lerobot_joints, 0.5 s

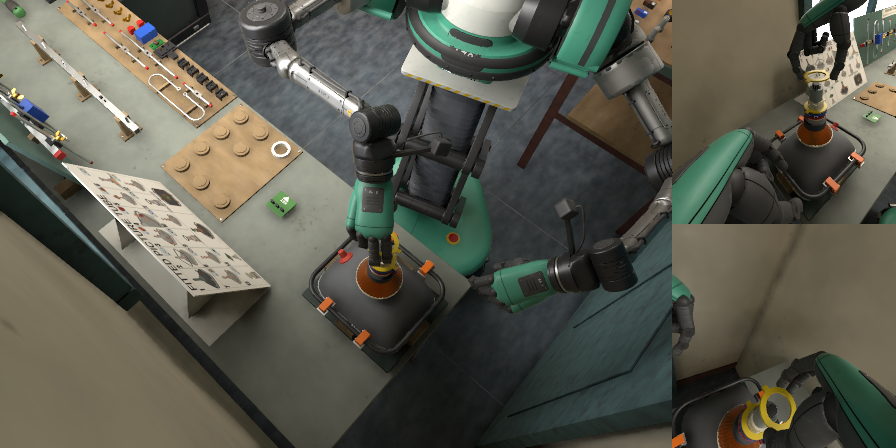R joints 95 30 -77 95 66 -73 53, 557 9 323, -2 13 -99, 96 28 1, 47, tips 15 15 125, 24 77 126, 6 77 126, -10 41 64, -21 39 58. L joints 57 55 -39 92 101 -75 -4, 512 198 265, -30 -37 -88, -78 62 1, 21, tips 15 -21 125, 15 -72 125, 6 -43 74, -10 -40 66, -21 -39 60. Torso joints 268. Base. Camera 932 95 1152, -40 -19 -90, -42 91 0
{"right_j1.pos": 94.7, "right_j2.pos": 29.5, "right_j3.pos": -77.2, "right_j4.pos": 95.3, "right_j5.pos": 65.7, "right_j6.pos": -72.6, "right_j7.pos": 52.9, "right_grip.pos": 49, "right_thumb_x.pos": 15.2, "right_thumb_y.pos": 14.9, "right_thumb_z.pos": 124.8, "right_index_x.pos": 23.8, "right_index_y.pos": 77.3, "right_index_z.pos": 125.8, "right_middle_x.pos": 6.1, "right_middle_y.pos": 77.2, "right_middle_z.pos": 125.7, "right_ring_x.pos": -9.7, "right_ring_y.pos": 40.8, "right_ring_z.pos": 64.0, "right_little_x.pos": -21.2, "right_little_y.pos": 39.4, "right_little_z.pos": 57.9, "left_j1.pos": 57.2, "left_j2.pos": 54.9, "left_j3.pos": -39.4, "left_j4.pos": 91.8, "left_j5.pos": 100.9, "left_j6.pos": -75.1, "left_j7.pos": -3.7, "left_grip.pos": 22, "left_thumb_x.pos": 15.0, "left_thumb_y.pos": -21.1, "left_thumb_z.pos": 124.7, "left_index_x.pos": 15.1, "left_index_y.pos": -71.9, "left_index_z.pos": 125.1, "left_middle_x.pos": 5.9, "left_middle_y.pos": -43.2, "left_middle_z.pos": 74.4, "left_ring_x.pos": -9.7, "left_ring_y.pos": -40.4, "left_ring_z.pos": 66.1, "left_little_x.pos": -21.4, "left_little_y.pos": -38.8, "left_little_z.pos": 59.6, "t1.pos": 267.7, "forward.pos": 0.0, "left.pos": 0.0, "turn_left.pos": 0.0}

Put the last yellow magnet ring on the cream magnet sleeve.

{"right_j1.pos": 93.7, "right_j2.pos": 28.8, "right_j3.pos": -80.9, "right_j4.pos": 95.7, "right_j5.pos": 62.8, "right_j6.pos": -71.5, "right_j7.pos": 55.2, "right_grip.pos": 45, "right_thumb_x.pos": 15.2, "right_thumb_y.pos": 17.3, "right_thumb_z.pos": 124.7, "right_index_x.pos": 23.6, "right_index_y.pos": 76.9, "right_index_z.pos": 125.6, "right_middle_x.pos": 6.1, "right_middle_y.pos": 75.5, "right_middle_z.pos": 125.5, "right_ring_x.pos": -9.7, "right_ring_y.pos": 40.9, "right_ring_z.pos": 63.9, "right_little_x.pos": -21.0, "right_little_y.pos": 39.4, "right_little_z.pos": 57.8, "left_j1.pos": 57.1, "left_j2.pos": 54.8, "left_j3.pos": -39.5, "left_j4.pos": 91.8, "left_j5.pos": 100.8, "left_j6.pos": -75.0, "left_j7.pos": -3.7, "left_grip.pos": 22, "left_thumb_x.pos": 15.1, "left_thumb_y.pos": -20.8, "left_thumb_z.pos": 124.5, "left_index_x.pos": 14.9, "left_index_y.pos": -71.9, "left_index_z.pos": 125.0, "left_middle_x.pos": 5.7, "left_middle_y.pos": -43.3, "left_middle_z.pos": 73.8, "left_ring_x.pos": -9.7, "left_ring_y.pos": -40.5, "left_ring_z.pos": 66.2, "left_little_x.pos": -21.0, "left_little_y.pos": -39.3, "left_little_z.pos": 59.3, "t1.pos": 268.4, "forward.pos": 0.1, "left.pos": 0.2, "turn_left.pos": 0.0}
